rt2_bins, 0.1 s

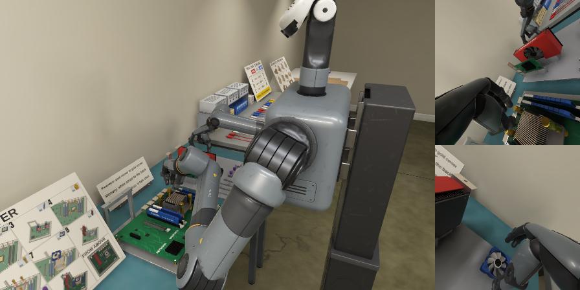R 585 -441 54, 0 1 -100, 100 -5 0, 76, tips 17 0 123, 28 93 125, 6 93 125, -13 41 67. L 489 -33 111, 32 3 -95, -75 62 -23, 18, tips 17 -30 124, 25 -64 124, 6 -64 125, -13 -40 67. Base. Camera -33 741 702, 37 -83 -43, -91 -41 0

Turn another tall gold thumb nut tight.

0 128 128 128 128 128 128 54 128 128 128 128 128 128 128 128 128 128 128 128 131 126 128 125 135 143 207 128 128 128 128 128 128 128 128 128 128 128 128 128 128 128
